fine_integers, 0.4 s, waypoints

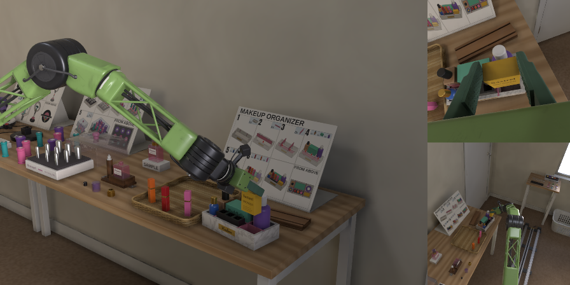R 1146 -117 167, 52 62 -59, 76 -65 0, 51. Base. Camera 1181 -1486 745, -10 95 -31, 99 11 0
114564,-11678,16699,-22722,-10451,-11564,5130,0,0,0

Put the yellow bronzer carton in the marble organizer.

114528,-11781,12801,-22751,-10437,-11577,4658,45,-42,-2
